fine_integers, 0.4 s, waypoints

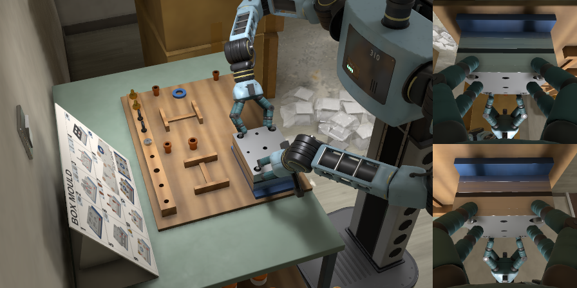R 385 -108 99, 5 61 -79, -100 9 0, 63, tips 17 -40 131, 19 39 131, -19 38 131, -19 -38 131. L 402 66 98, -7 -61 -79, 99 -10 -1, 61, tips 17 39 131, 19 -38 131, -19 -37 131, -19 38 131. Base. Camera 872 857 1037, -26 -68 -68, -92 38 -4
38510,-10810,9890,-17463,19137,6027,6257,1672,-3998,13080,1857,3879,13094,-1857,3754,13121,-1857,-3751,13122,40174,6628,9790,19500,17590,-6700,6080,1727,3854,13113,1857,-3846,13093,-1857,-3749,13131,-1857,3761,13128,0,0,0

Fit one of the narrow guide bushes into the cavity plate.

38421,-11330,10209,-17562,19063,6070,5979,1826,-3761,13080,1857,3839,13093,-1857,3783,13123,-1857,-3780,13123,40179,6667,10448,19506,17580,-6698,6130,1872,3854,13111,1857,-3855,13077,-1857,-3769,13133,-1857,3800,13130,0,-8,-2
